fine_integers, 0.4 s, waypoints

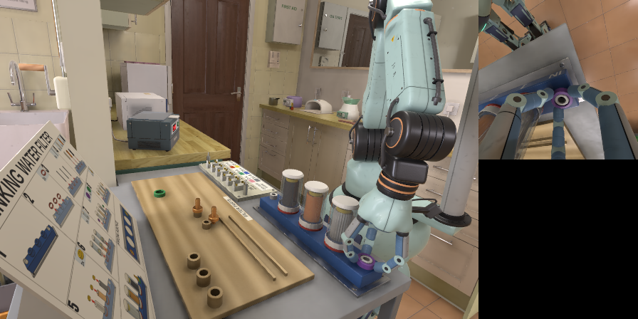R 265 224 53, 0 -13 -99, 82 57 -8, 27, tips 0 -16 146, 22 12 146, -20 12 146. Base. Camera 719 475 382, -49 -82 -31, -87 50 6
26470,22448,5295,14240,27284,-1856,2736,0,-1629,14636,2234,1218,14561,-1999,1196,14623,0,0,0

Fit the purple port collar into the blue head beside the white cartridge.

26562,22411,5400,14285,27319,-1685,2776,0,-1837,14637,2342,1321,14569,-2109,1299,14628,4,1,0
